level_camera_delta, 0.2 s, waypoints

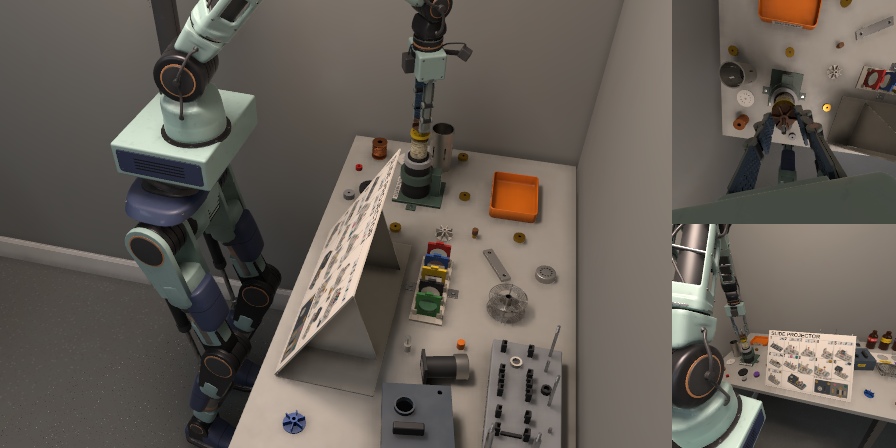R 193 890 1366, 1 100 0, 18 0 -98, 38. Base. Camera 1109, 0 66 75, 100 0 0

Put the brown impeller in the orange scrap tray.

R499489501500500500491 B500500500
